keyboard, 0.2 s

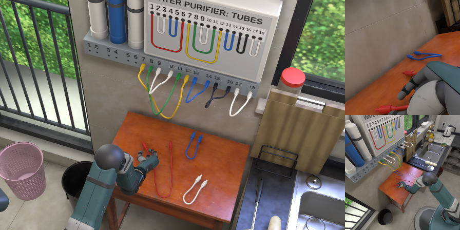R -47 1617 1100, -25 42 87, 97 3 26, 13, tips 15 27 124, 15 67 126, 6 44 74. Base. Camera 1649, 3 78 63, 100 -4 0

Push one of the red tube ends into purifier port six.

> a2 f6 w18 q1 l1 x1
